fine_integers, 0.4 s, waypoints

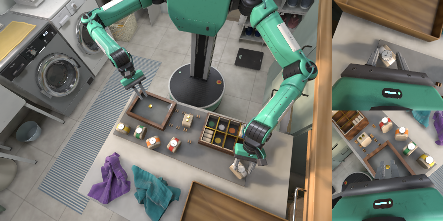R 627 -111 197, 32 51 -80, 85 -53 0, 18. L 773 440 93, 56 9 -83, 16 -99 0, 50. Camera 945 240 884, -36 -27 -89, -39 91 -12
62749,-11102,19677,-23719,-13227,-8015,1770,77291,43953,9261,-29475,-2360,-9105,4981

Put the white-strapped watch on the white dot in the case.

62744,-11102,19680,-23705,-13221,-8020,1770,77270,44016,7924,-29442,-2370,-9193,4981
